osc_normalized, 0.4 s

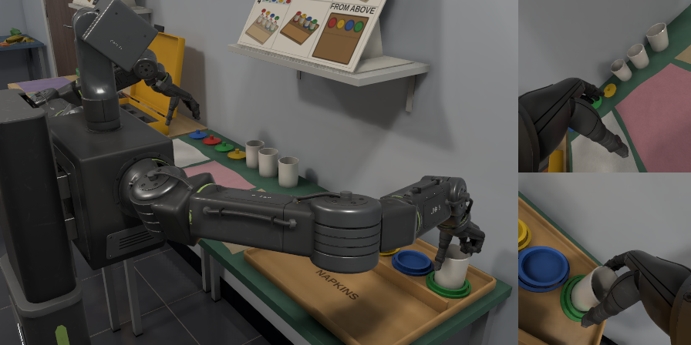R 584 -428 75, 0 0 -100, 100 1 0, 81, tips 13 -8 104, 20 88 104, 5 87 105, -8 34 55, -18 33 49. L 415 404 182, 0 0 -100, -100 0 0, 81, tips 13 10 103, 18 -89 104, 3 -90 105, -11 -90 102, -24 -88 86. Base. Camera -224 -891 645, 53 74 -41, 81 -58 0

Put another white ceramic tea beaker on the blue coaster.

[0.000, -0.005, 0.129, 0.000, 0.000, 0.000, -1.00, 0.000, 0.000, 0.000, 0.000, 0.000, 0.000, 0.000, 0.000, 0.000, 0.000, 0.000, 0.000, 0.006, 0.000, 0.008, 0.000, 0.000, 0.000, 0.000, 0.000, 0.000, -1.00, 0.000, 0.000, 0.000, 0.000, 0.000, 0.000, 0.000, 0.000, 0.000, 0.000, 0.000, 0.000, 0.000, 0.000, 0.000, 0.000, 0.000, 0.000]
